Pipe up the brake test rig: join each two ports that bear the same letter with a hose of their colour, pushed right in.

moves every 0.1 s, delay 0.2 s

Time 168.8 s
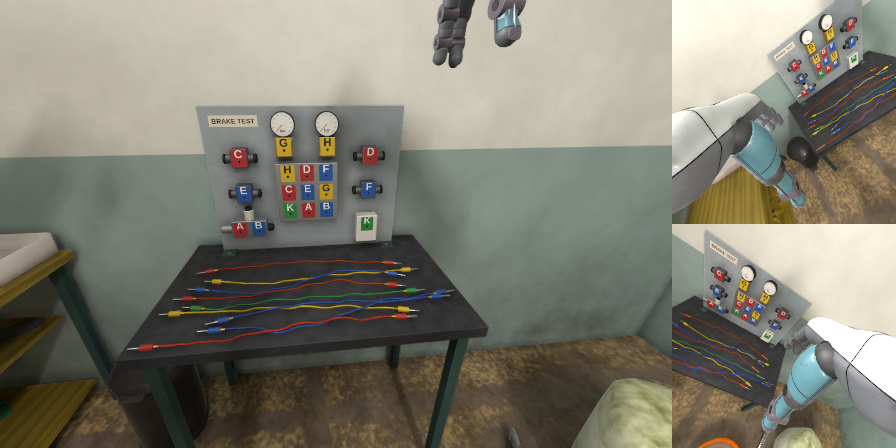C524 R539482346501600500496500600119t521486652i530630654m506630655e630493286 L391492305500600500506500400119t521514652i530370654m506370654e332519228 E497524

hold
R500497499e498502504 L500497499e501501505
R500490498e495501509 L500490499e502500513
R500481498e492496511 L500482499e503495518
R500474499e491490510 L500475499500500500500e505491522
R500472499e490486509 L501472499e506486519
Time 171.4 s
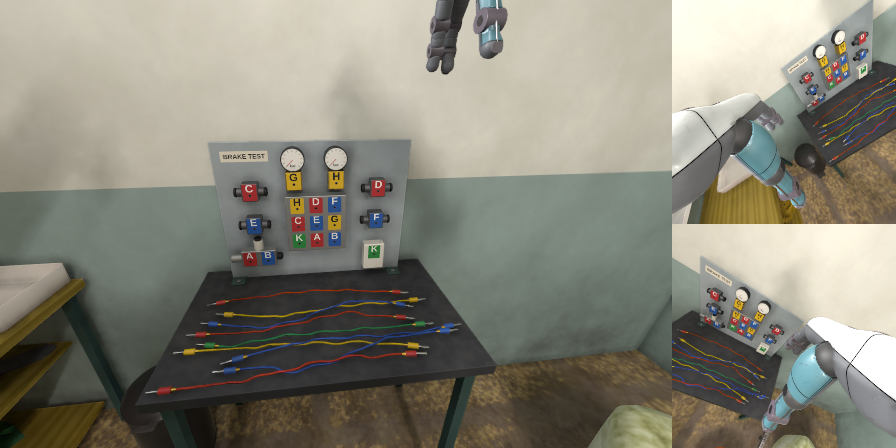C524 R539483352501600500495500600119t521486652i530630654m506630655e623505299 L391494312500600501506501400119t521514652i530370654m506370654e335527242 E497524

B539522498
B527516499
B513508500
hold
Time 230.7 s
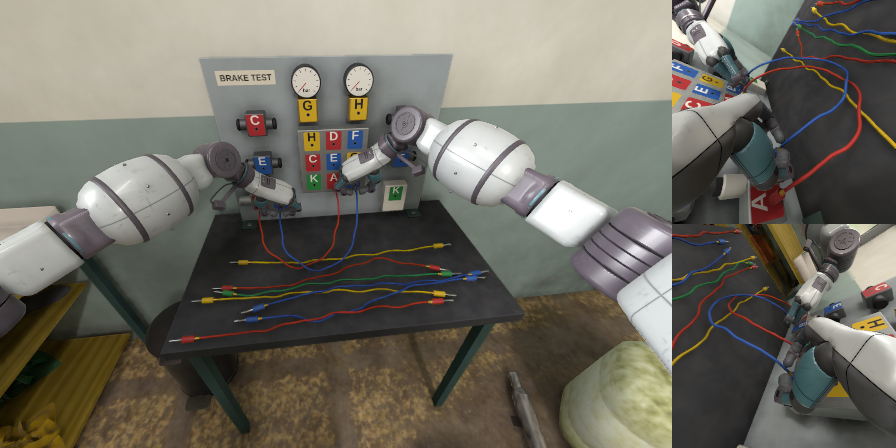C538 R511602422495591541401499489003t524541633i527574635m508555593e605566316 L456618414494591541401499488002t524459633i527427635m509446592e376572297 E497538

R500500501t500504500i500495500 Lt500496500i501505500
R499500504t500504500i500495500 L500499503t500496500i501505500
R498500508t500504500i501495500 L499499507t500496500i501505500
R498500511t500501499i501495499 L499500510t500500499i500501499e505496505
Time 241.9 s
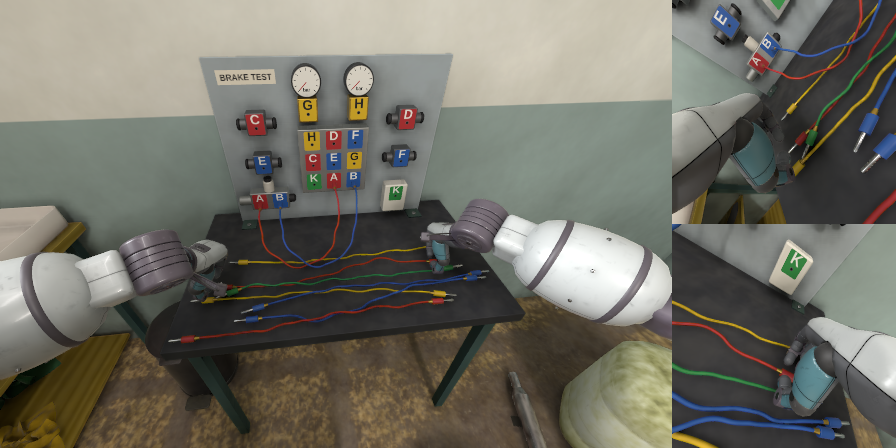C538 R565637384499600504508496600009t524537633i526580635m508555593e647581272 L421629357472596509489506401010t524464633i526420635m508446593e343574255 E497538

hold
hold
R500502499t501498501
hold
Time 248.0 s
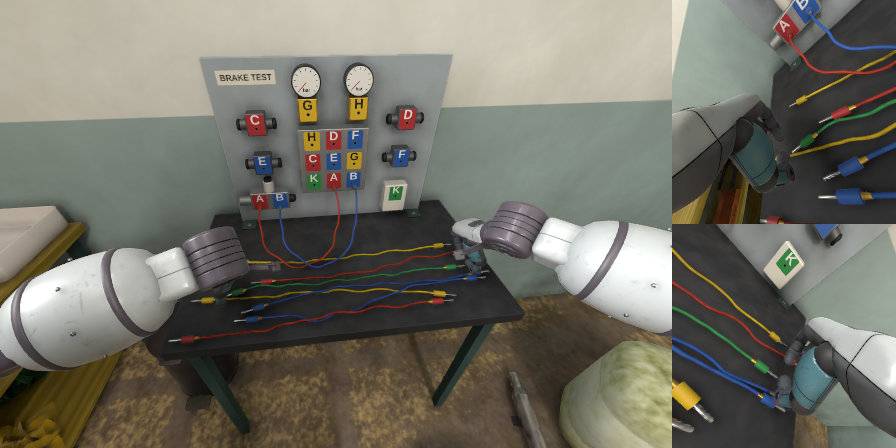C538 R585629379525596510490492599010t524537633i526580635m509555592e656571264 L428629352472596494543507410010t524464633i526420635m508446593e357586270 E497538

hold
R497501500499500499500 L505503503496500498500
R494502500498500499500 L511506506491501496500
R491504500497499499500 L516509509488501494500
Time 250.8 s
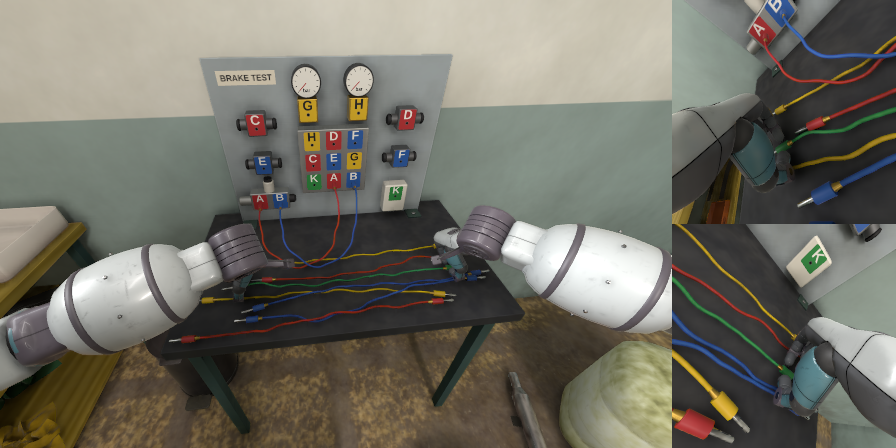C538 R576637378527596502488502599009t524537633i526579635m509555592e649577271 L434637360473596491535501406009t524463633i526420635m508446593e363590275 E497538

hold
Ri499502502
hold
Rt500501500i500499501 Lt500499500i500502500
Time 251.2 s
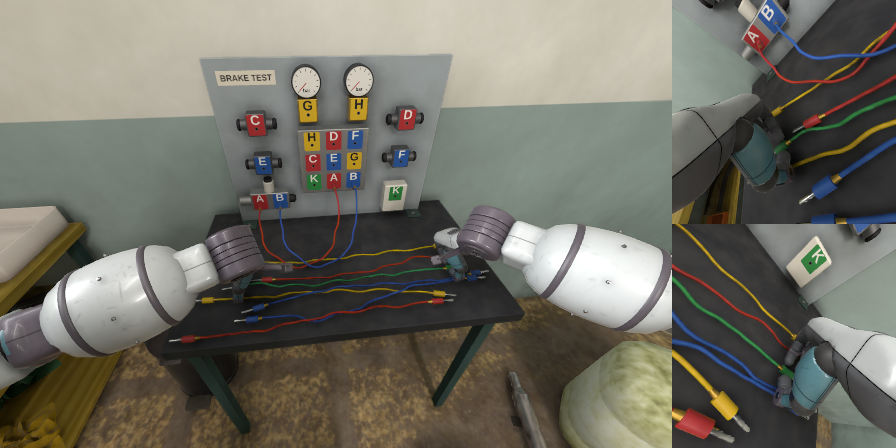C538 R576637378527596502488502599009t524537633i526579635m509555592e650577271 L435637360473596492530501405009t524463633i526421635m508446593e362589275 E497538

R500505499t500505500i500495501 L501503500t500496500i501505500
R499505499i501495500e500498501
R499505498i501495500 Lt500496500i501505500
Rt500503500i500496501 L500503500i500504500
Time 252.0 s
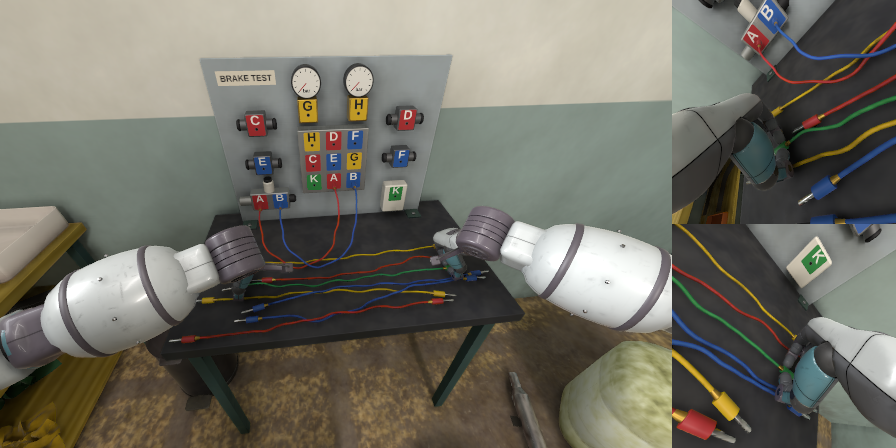C538 R576637378527596502488502599001t524542634i527572635m509555592e650576272 L435637360473596492530501405001t524458633i527428635m508446593e362590275 E497538

Rt502511494i502490495 Lt501491495i502509495
R500503499t501510495m500500496 L500501500m500500496
R498495499i502490496m500500496 L503492500t501490496i502510496m500500496
R495486497t501510496m500500496 L506482500500501500500m500500496e501492507
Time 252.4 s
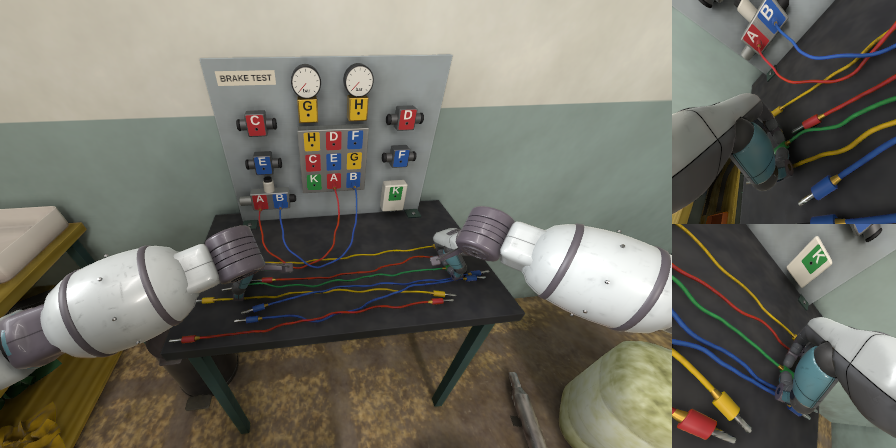C538 R576637378527596502488502599000t524544632i527572634m509554588e650576272 L435637360473596492530501405000t524457632i528428634m508446589e362590275 E497538

R493476492500498499500t501508496i501491496m500500496 L510472492500503500500t501492497i501509496m500500496e498488507
R492471485500496499500t501505498i500495497m500500496 L512468481500506501500t501495498i501506497m500500496
R493470474500493499500t501504499i500496498m500500496 L516466471499510502500t501497499i501504498m500500496
R493469467500490499500i501496498m500500496 L519466468499514502500t501496498i501505497m500500496
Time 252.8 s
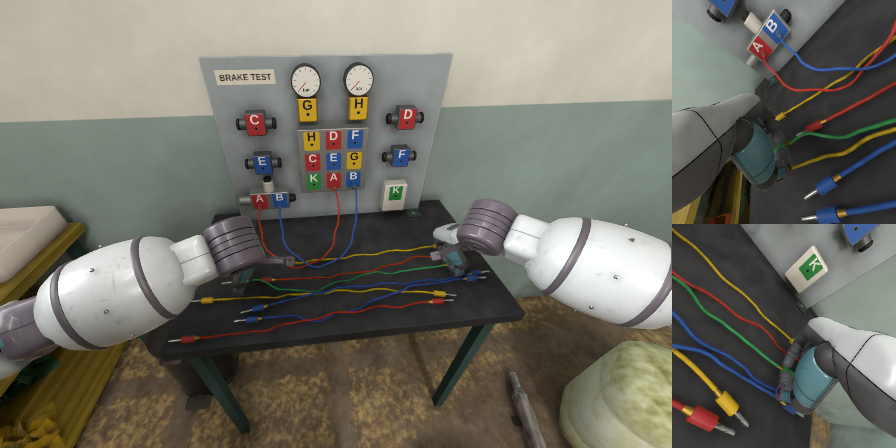C538 R573629374528596502486502599000t524544633i527571635m509554583e651573271 L438628356472596494526501404000t524456632i527429635m508445584e362586276 E497538

R492468469499487498500m500501497e515479485 L521466475498517502500t501494498i501506497
R489466477499485498500t501505497i501495497e510480491 L521467486498518503500t501493497i501508496m500499498
R486467488499483497500t501506497i501493497m500501499e506483498 L522469498498519503500t501492497
R485469496499483498500t501508496i501492496 L522472503498519503500t501493497
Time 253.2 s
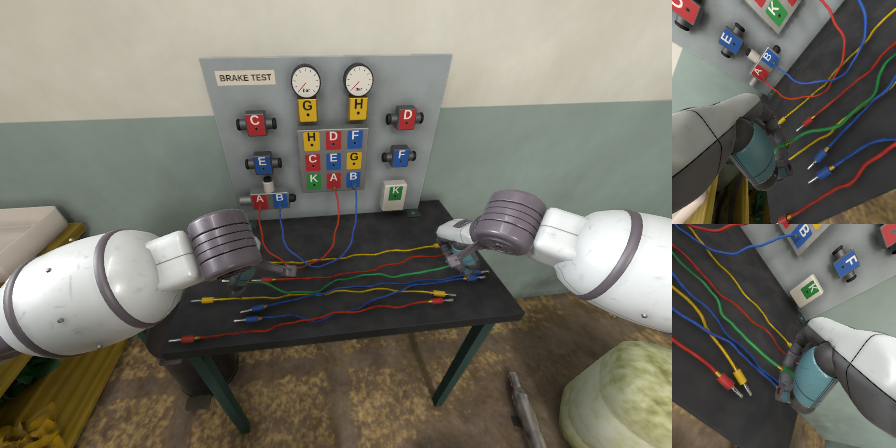C538 R570616363530595508469502595000t524543633i527572635m509555579e656566266 L446614347468595499505501400000t524457632i528429635m508445580e360581278 E498538

R485470500499483498500t501509496 L522473506498519502500t501494498i501506497m500499499e505485514
R486470502500483498500t501508497 L523472507498519502500t501497499i501504498e506483515
R485472503500482498500t501509496i502491495 L523474508498519502500t501496499i501505498e507484515
R484475504500482498500t501510496i502490495 L524477509498519502500t501495498i501506497e509487515
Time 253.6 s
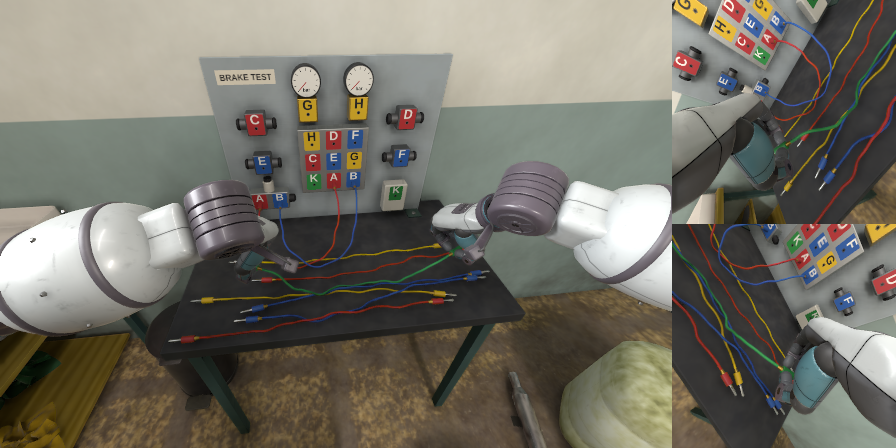C538 R564603362531594515447504585000t524544633i527571635m509555579e656561267 L455603349465593506478498402000t524457633i528429635m508444578e363574284 E498538

R482478506500483498500 L525480512499519502500t501494497i501507496e510489515
R480482508500483497500t502511495i502489494 L527483514499519502500t501492497i501508496e512490516
R478486510500483497500 L528487515499519502500t501491496i501509495
R477489512500483498500 L529489517499519502500t501490495i501510494
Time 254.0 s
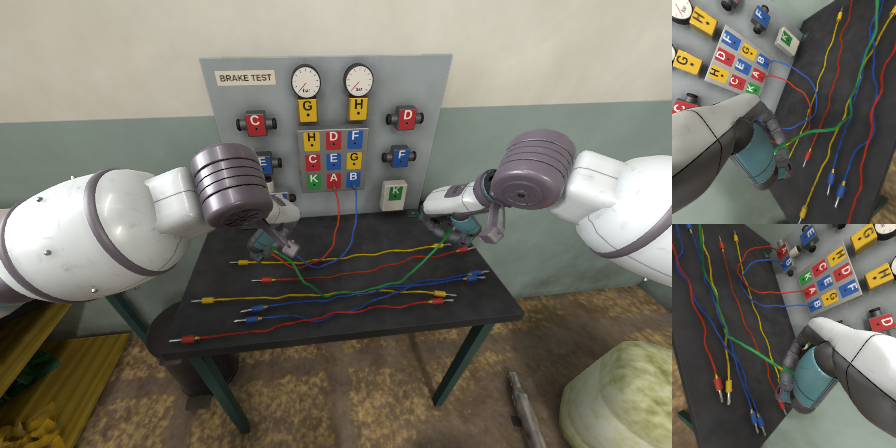C538 R557594365530593523428506570000t524544633i527571635m509555579e654559272 L465594354463592513453494412000t525457633i528429635m508444578e367570291 E497538

R475493513499483498500 L530493519499520502500i502510494
R474495515500483498500 L531495521499519502500t501489495i502511494
R474496515500484498500 L530497521499518502500
R477497513500485498500 L529498519499517502500
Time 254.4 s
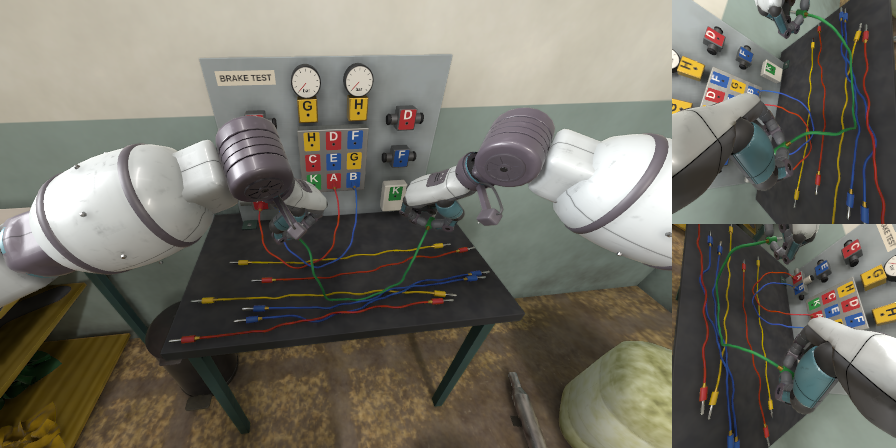C538 R547590370527591530414509551000t524544633i527571635m509555579e648560281 L478591362464591521431490428000t524456632i527429635m508444578e375567298 E498538

R482498510500488499500 L523497515499514501500
R487498507501492499500 L517498511499510501500e510495509
R493498504501496500500 L508499506500506500500
R497499501500498500500t501507497i502491496
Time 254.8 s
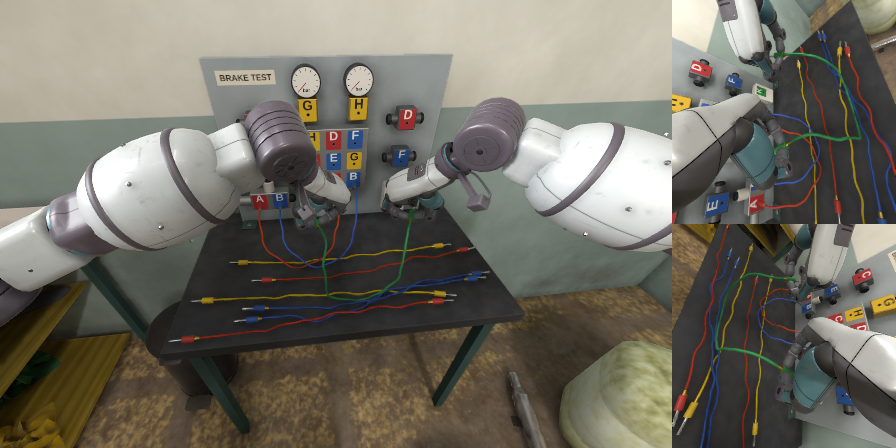C538 R539590374524591535407511535000t524544633i527571635m509555579e643561287 L487590369467590526419487443000t524456632i527429635m508444578e382566303 E497538

R500500500t501504498i501494497 Lt502493498i502508496
Lt501496499i501506497
hold
R502504505500499501500 L500502505500501499500
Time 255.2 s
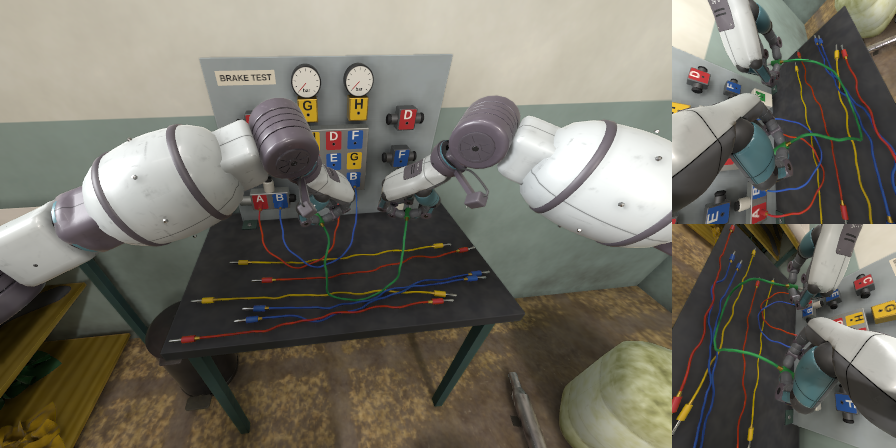C538 R538589375523591535406511534000t524543633i527571635m509555579e642561288 L488590369467590528418487445000t525457633i527429635m508444578e382565304 E497538

R504510513500496501500e500501500 L499505513500504499500
R507518524500493502500 L497509523500507498500
R509523533500490503500 L496513532500510496500
R510528538499489504500t500506498i501494496 L495515537500512495500t501494498i501507496
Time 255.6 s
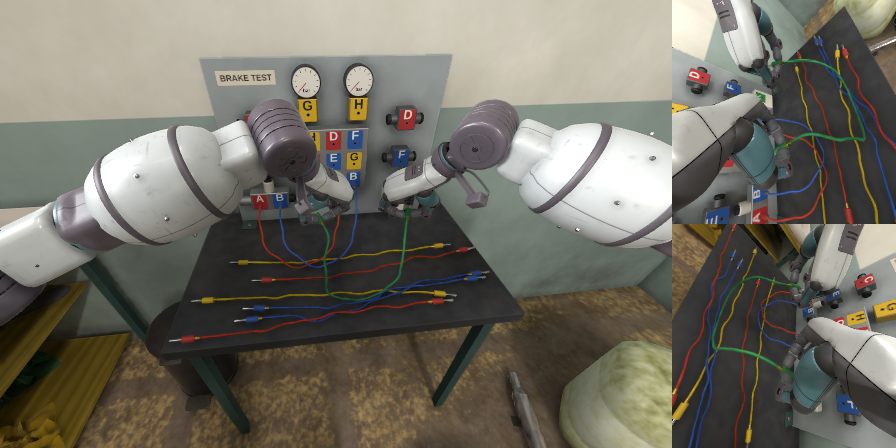C538 R540592380521591536405510529000t524543633i527571635m509555579e642561288 L488591374470591529415488449000t524457633i527429635m508444578e382566304 E497538

R511529540499488504500t501507498i502492496 L494516540500514495500t501493498i502508496
R511530541500488504500t501509497i502491495 L494516542500514495500t501492497i502509495e504505501
R511530541500487504500t501510496i502490495 L494517543501514495500t501491496i502510494
R511530541500487504500t502511496i502489494 L494516542501513496500t501490496i502511494
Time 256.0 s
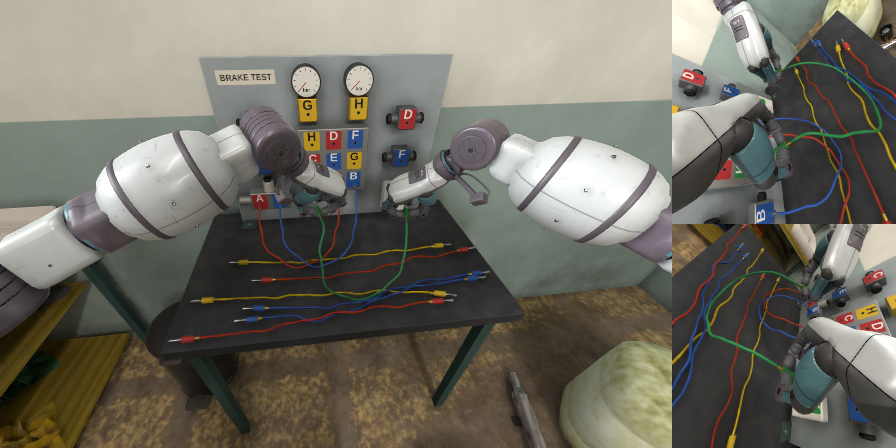C538 R543604396510592538401505513000t524543633i528571635m509555579e637567291 L486598390481593533406493466000t525456633i528429635m508444578e382570303 E497538

R511529541500488504500 L494515541501512496500t501489495i502512493
R508525539500490503500i502488493e473509520 L495512537500510496500
R504519536501493502500 L496510532500506498500
R500510531 L497506526501503499500
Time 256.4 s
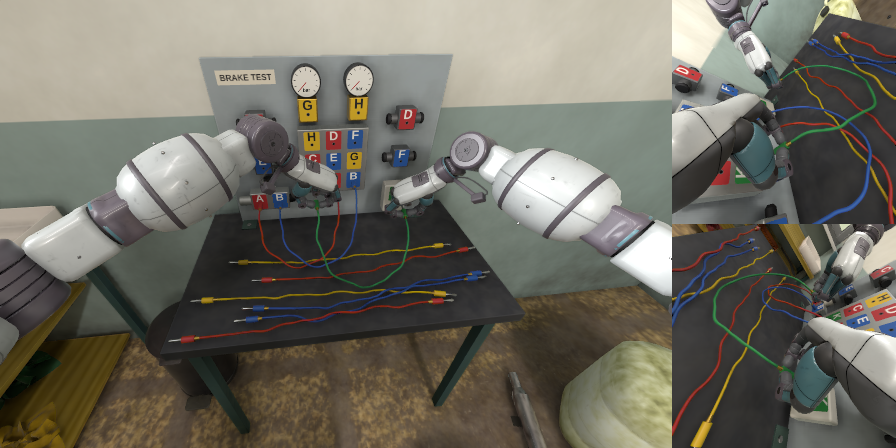C538 R547616412498593537400499496000t524544633i528571635m509555579e627573299 L484604406492593535402499482000t524456633i527429635m508444578e388572305 E497538

R499506524 L497504520
R499502516 L498502513
R499501508 L499500507t501491496i502510494
Rt501507497i501491495 Lt501495498i501507496
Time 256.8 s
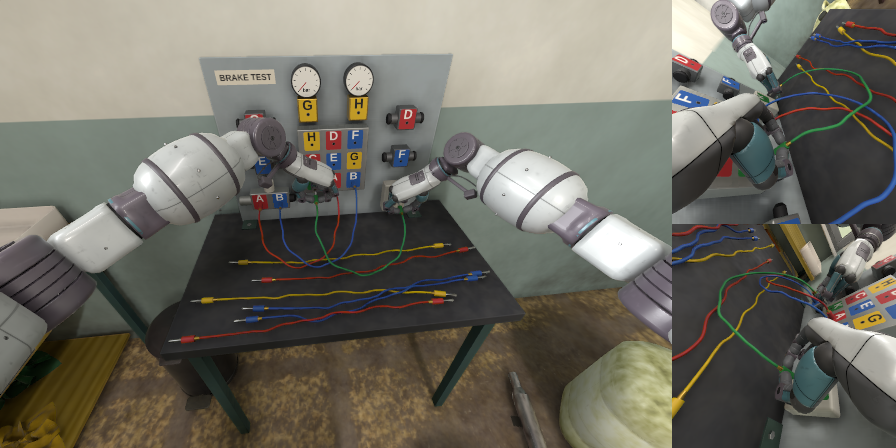C538 R547619423496592538400499493000t524544633i528571635m509555579e618574305 L483606415494593535401500485000t524456633i527429635m508444578e394573308 E497538

Rt500504498i500494496 Lt501496499i501506497
hold
R500499500i501494497
R500499503500498500500 L499499503500503501500
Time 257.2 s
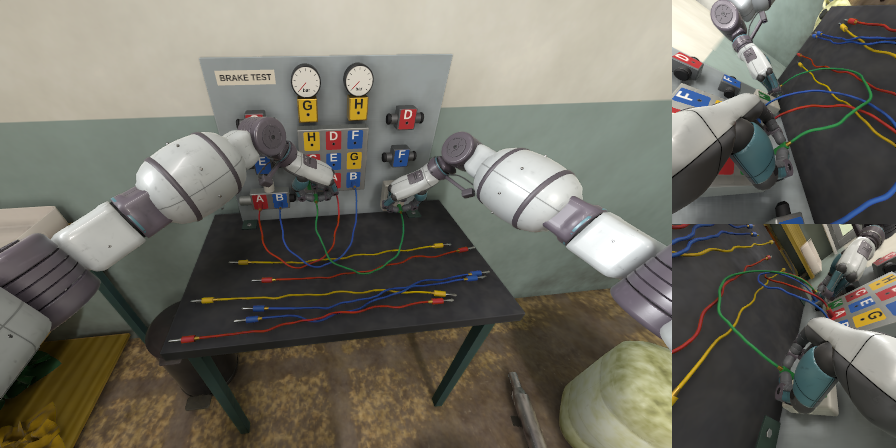C538 R547619424497592539400499494000t524543633i527571635m509555579e618574306 L483606416494593536401500485000t525457634i527429635m508444578e394573309 E497538

R499498506500496500500 L499498506500505501500
R499498508 L499497508e505493505
R499498508499499499500 L500498507500502500500
R499498507 L499498506
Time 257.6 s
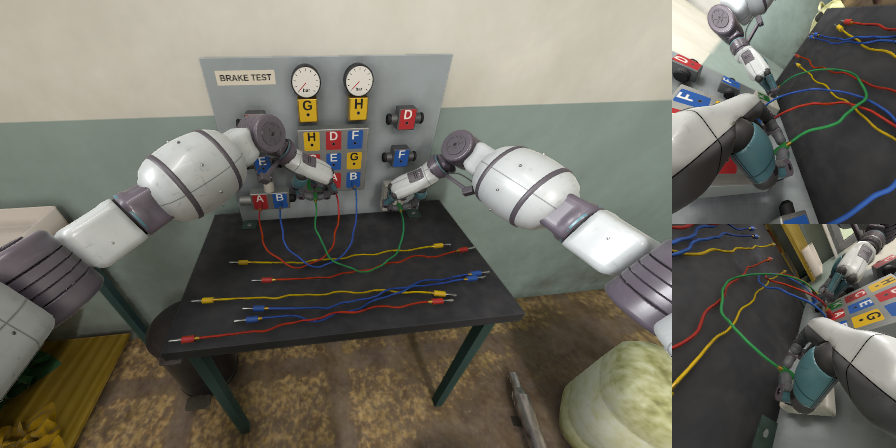C538 R546618426495592539400499490000t524543633i527571635m509555579e615574307 L483605418495593536401499489000t525457634i527429635m508444578e396571310 E497538

R499497506 L499498505
R500497505497500499500 L498497505497499500500
R500496505493500499500 L499495505494499499500
R499494506490500499500t501505498i501494496 L500493505491500499500
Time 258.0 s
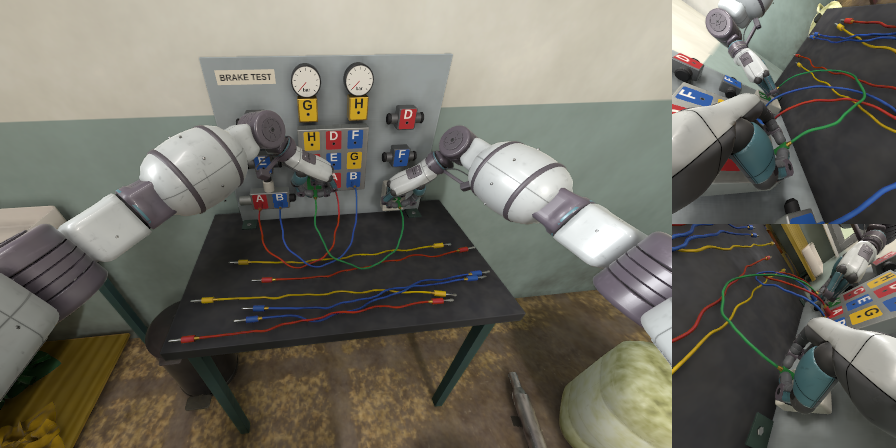C538 R546617428496593536400500490000t524543633i527571635m509555579e612572310 L482604420495594535401499490000t525457634i527429635m508444578e397570311 E497538

R499494506490500499500 L500494506490500499500
R498494509493500499500t501506498i501493496 L500495508493500500500t500494498i501507496
R499497510496500499500t501507497i502492495 L499497509497500500500t500495498i501506497
R500499508t500508497i502491495 L498499507499500500500t499494497i501507496
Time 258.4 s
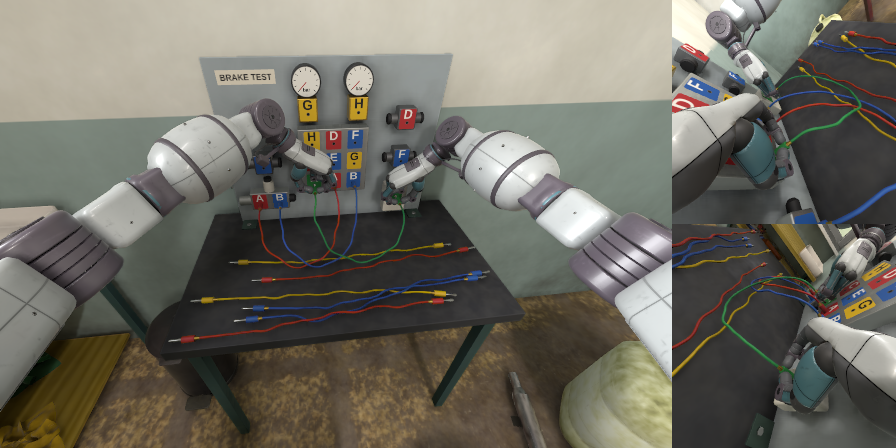C538 R546616430497597525401500490000t525543633i527571635m509555579e603567317 L482602422496597524401499490000t525457634i527429635m508444578e404566315 E497538

Rt499509496i502489494 Lt499493497i502508496
R500500504t499510496 Lt499491496i502509495
R500500503t499511495i502488493 L500501503t499490496i502510494
Lt499489495i502511493
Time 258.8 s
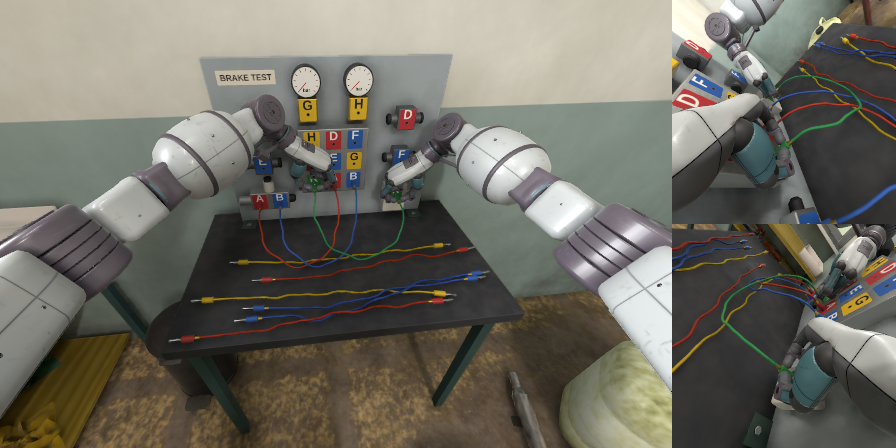C538 R546615431498597523401500489000t526543633i527571635m509555579e600566318 L482602423497597523401499490000t526457634i528429635m508444578e406565316 E497538

Li502512493
hold
Rt499505498i501494497 Lt500494498i501506497
R501500500t501500500i500499500 L500500499t501500500i501500500
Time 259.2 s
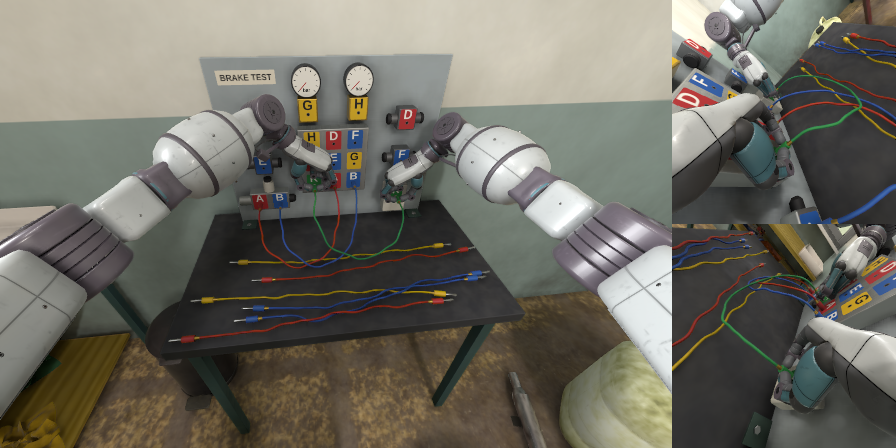C538 R546615431498597523401500490000t526543633i527571635m509555579e599566318 L482602423497597523401499490000t526457634i527429635m508444578e406565316 E497538

Rt500499500i500501500 Lt500501500i500499500
Rt500499500 L500500499
Rt500499500i500501500 Lt500501500i500499500
Rt500498500i500502500 Lt500502500i500499500
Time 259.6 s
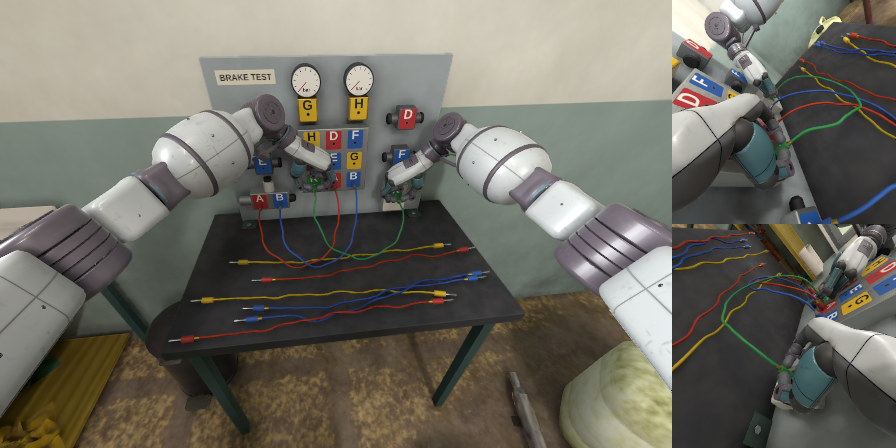C538 R546615431498597523401500490001t526542634i527573635m509555579e600566318 L482602423496597523401499490002t526458634i527428635m508444578e405565316 E497538

R500500499502500501500t499494500i499506500m500500501 L500500498502500500500t500505500i499495500m500500501
R501500496506500501500i499507500m500499506e519504490 L500501496506499501500t499505500i499493500m500501506
R502501493509499501500t499497500i499505500m500500507 L500501493510499501500m500502509
R502501491512499502500t499499500m500500507 L500501491512499501500t499501499m500502509
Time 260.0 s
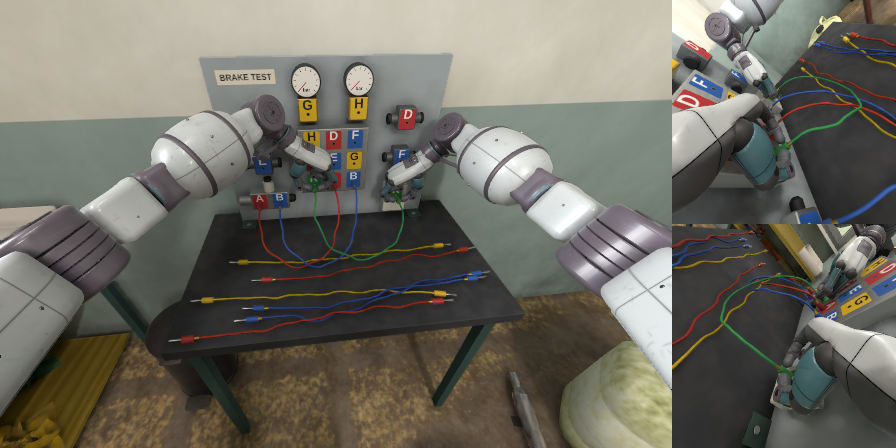C538 R546616431497596527401500490008t525538634i526578635m509555581e603567316 L482602422496596526401499489008t526462634i526423635m508444580e403566315 E497538

R501503489511499502500m500500507 L500501489511499501500m500500507
R502504487508499501500m500499506 L500504488508499501500m500500505
R501503490504499501500m500500505 L501503490t499500500m500500504
R501503494 L500502494
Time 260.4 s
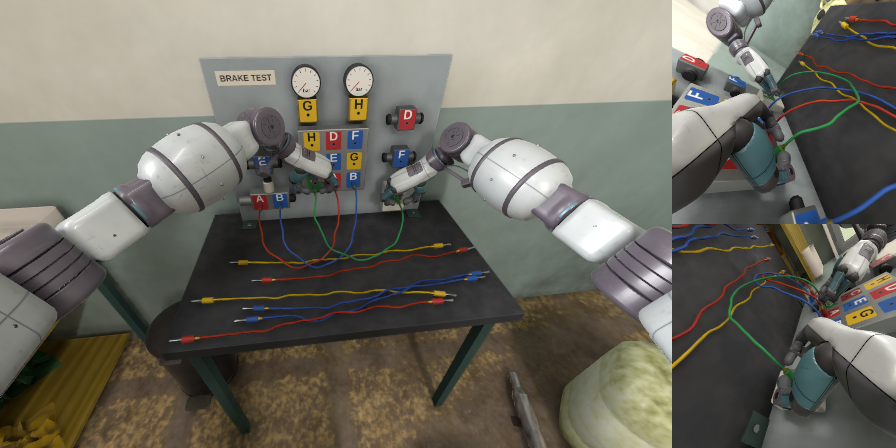C538 R546616428495592540401500489010t525536634i526580636m509554590e614572309 L482603419494591540401498487010t525463633i526420636m508446590e394570310 E497538

hold
hold
hold
Rt499502500i500498500 L501501501t500499500i500502500
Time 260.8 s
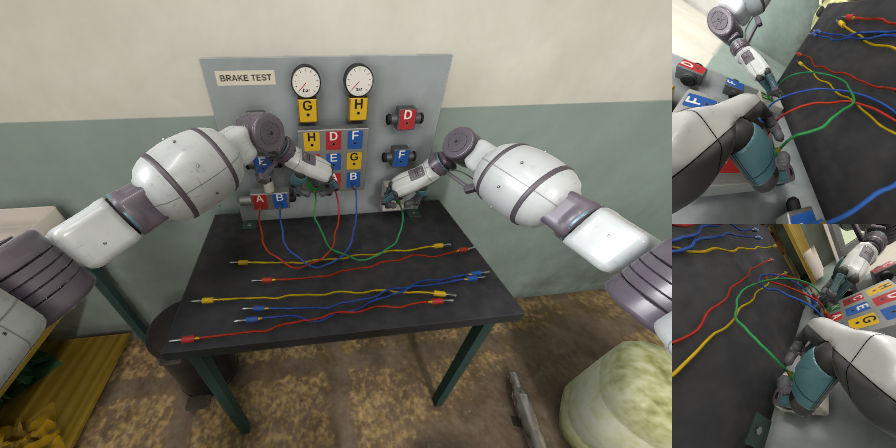C538 R547617426495591541401500488010t524536634i526580636m509555593e616573307 L482603417494591541401499487010t524463633i526420636m508446593e393571309 E497538

R499501500t500505500i501495500 Lt500495500i500505500
Ri501495500 Li500505500
Ri501495500 Li501505500
Rt500502500i501495500 Lt500498500i501505500
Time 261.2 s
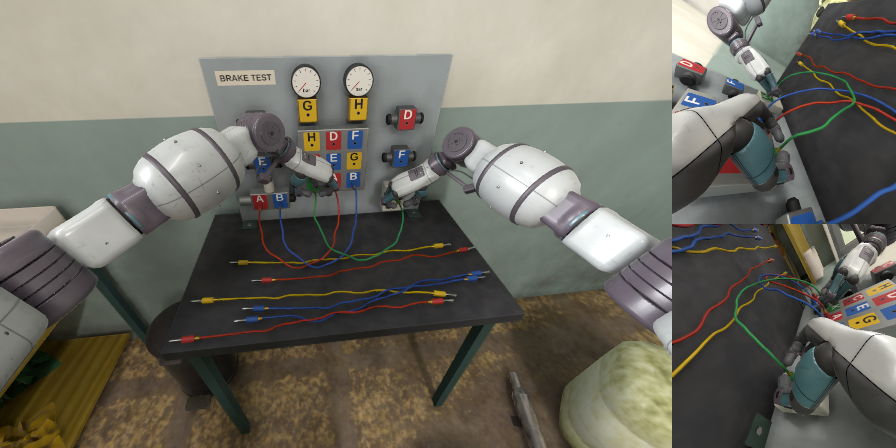C538 R546617426495591541401499488005t524540634i527576636m509555593e616573307 L482603418494591540401499487004t524460633i526424636m508446593e394571309 E497538

Rt499502500i500495500 Lt500498500i501505500
Rt499503500i500495500 Lt500497500i500505500
R500500501t500504500i500495500 L500500501t500496500i500505500
R499499505t501504500i501495500 L500500505t500496500i500505500
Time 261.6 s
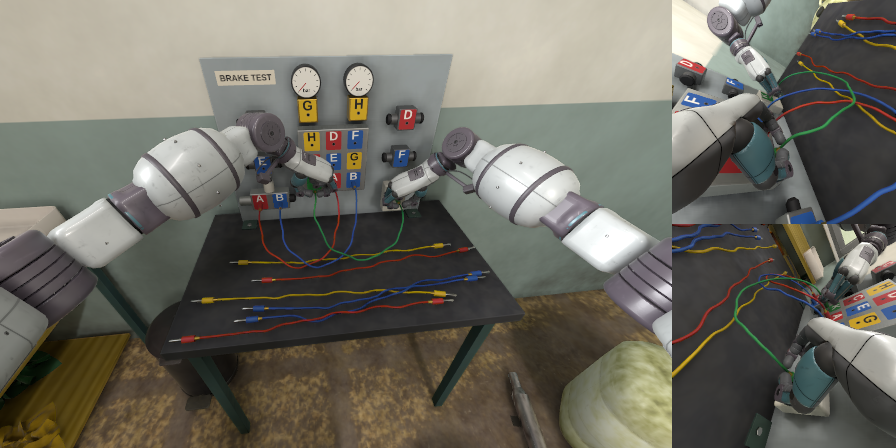C538 R546617426495591541401499488000t524543634i527570636m509555593e616573307 L482603418494591541401499487000t524457633i527430636m508446593e394571309 E497538

R498499508t501505499i501495499 L499500509t500496500i501505499
R498500511t500501499i500499499 L499500512t500500499i500501499e506495505
R499501514t500508496i501492496m500499498 L498501514t500492496i502508495m500500498e506495504
R499502516t501516492i503485491m500499496 L498502516t501484492i503515491m500500496e508496505
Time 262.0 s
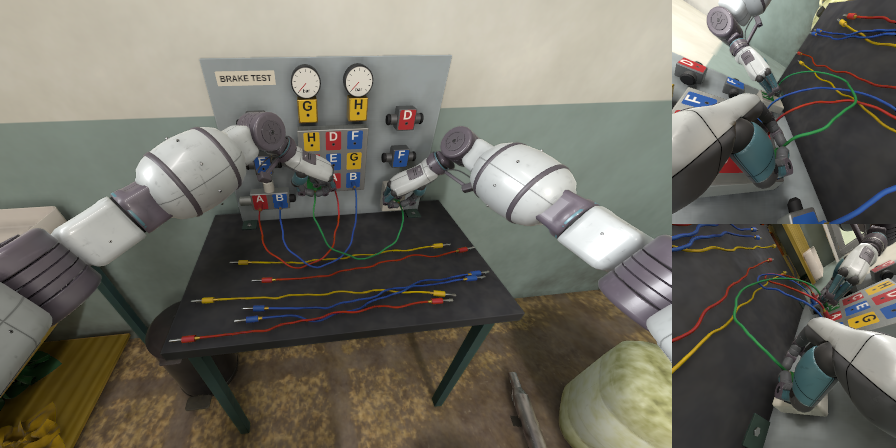C538 R546617428495591541401499488000t526545634i528567636m509555593e613573309 L482603420494591540401499488000t526455634i528433636m508446593e395571311 E497538

R498501516t501521489i504480488 L497502517t501479489i504520488
R498502514i504481488m500500496 L497502515m500500496
Rm500500496 L498502510500500500500m500500496
R500501507m500500496 Lm500500496
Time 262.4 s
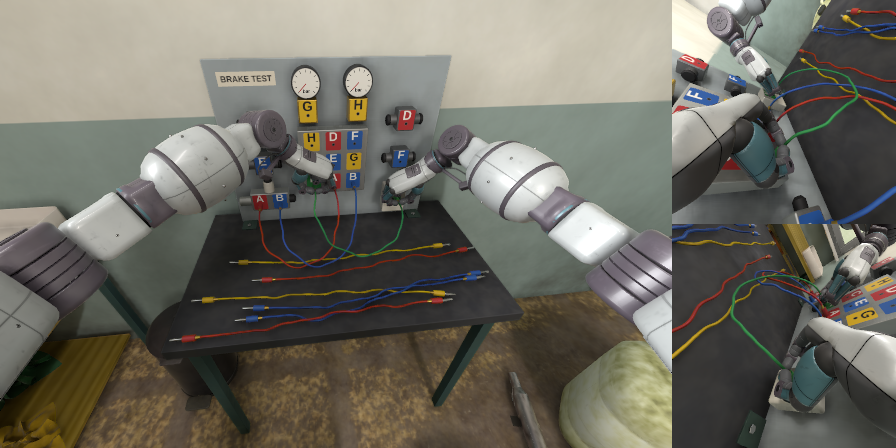C538 R545617431495591541401499488000t527546632i528566634m509554588e610573312 L482603423494591540401499488000t527454632i528435634m508446588e397570312 E497538

Rm500500496 L498502508m500500496
Rm500500496
R500501504t500517491i503484490m500500498 L498501505t500482491i503516490
R501500499t499507496i501496496m500500504 L499500500t498493496i501504496m500500503
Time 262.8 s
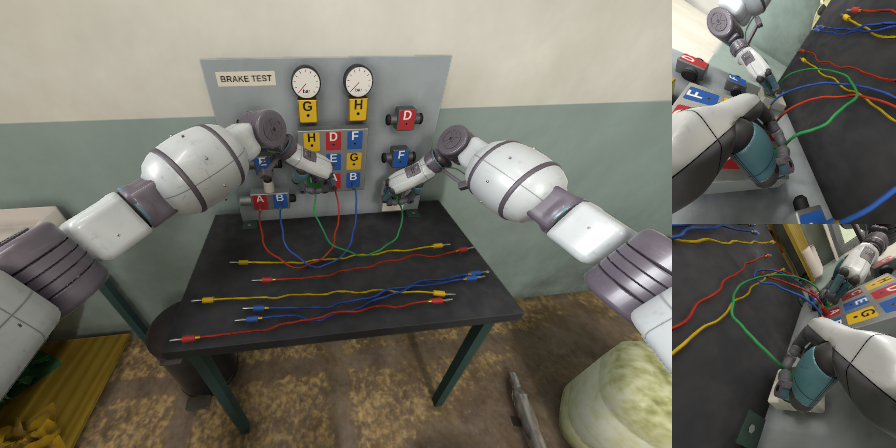C537 R545617432495591541401500488000t527546632i528566634m509554583e610573312 L482603423494591541401499488000t527454632i528435634m509446583e397570312 E497538

R502497494t498495500i499509500m500500508 L501497494t497505501i498491500m500500508
R502492488t498491502i498513501m500500509 L501492488t497510502i498486501
R502486481t498489502i498513501m500501506e520494489 L503486479t498511502i498487501m500500506
R504482474t499493501i499507501 L503482472t499506500i499493500
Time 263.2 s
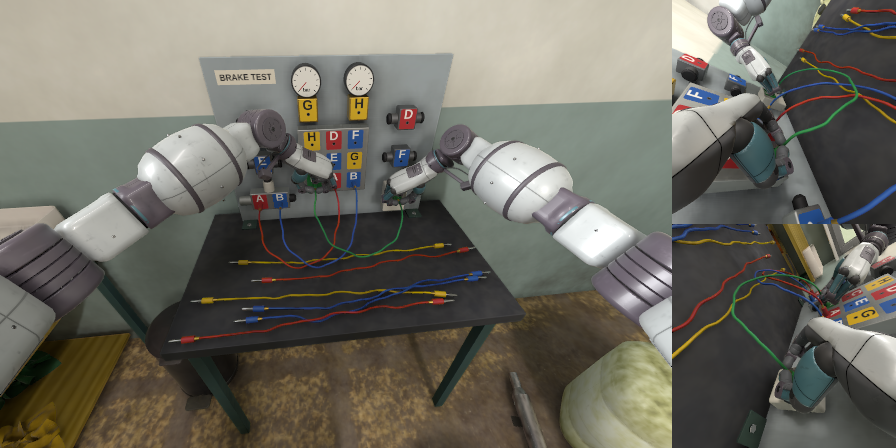C538 R546616428495591541401500488001t525543633i527573634m509554590e614573308 L483602420494591541401499488001t525458633i527427635m509446590e395569309 E497538

R505483467t500498499 L504483464i500498500
R506487458i500499500 L505487456500499500500e474497486
R510489454499504500500t500501500 L501492451500495500500
R516491454499510501500 L495496450499489499500i500501500
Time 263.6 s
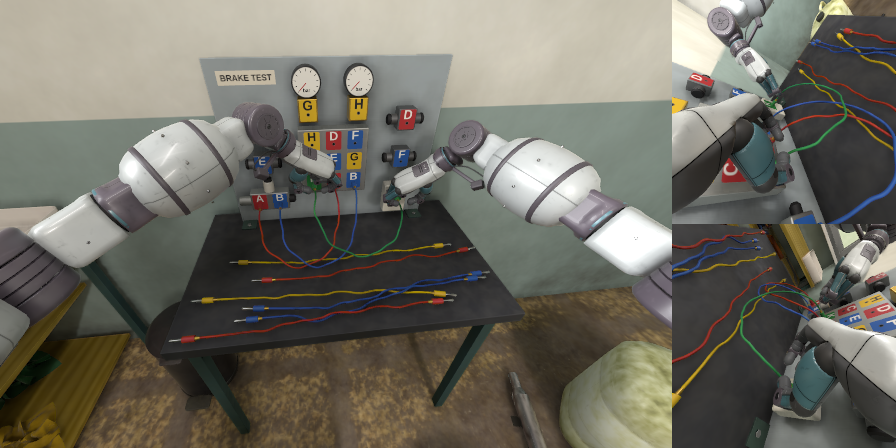C538 R548609415495591541401500488011t524536633i526580635m509555593e626571300 L484595407493591541401499487010t524464633i526420635m509446592e387569306 E497538

R521493461499515502500 L490501455499484498500
R523497471498517502500e534491465 L486505465499481498500
R523499481498518502500 L485508474499480498500
R523500486498519503500 L484509478499480497500
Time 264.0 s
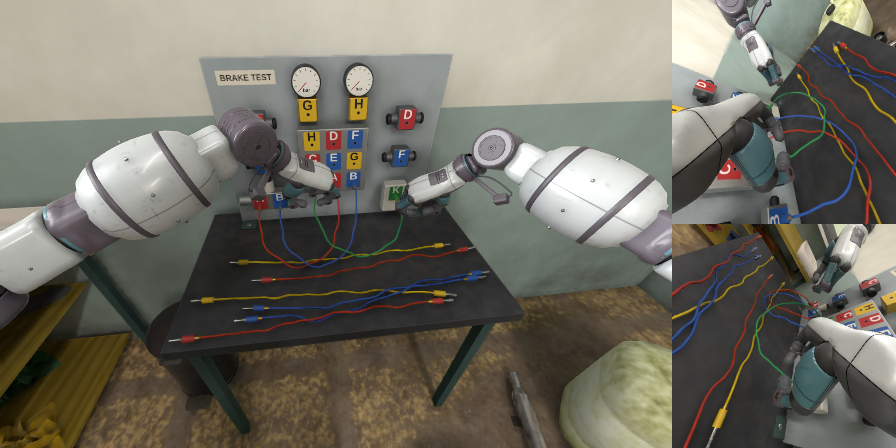C538 R555606400501591541400498507010t524537633i526579635m509555593e642569286 L481595389487591540405501467010t524464633i526421635m509446592e375570297 E497538

R522501486499519503500 L484511478498480497500
R523498487499519502500 L484509478499481498500
R523498486499519502500 L485508478499481499500
R523499487499519502500 L484509478499480499500
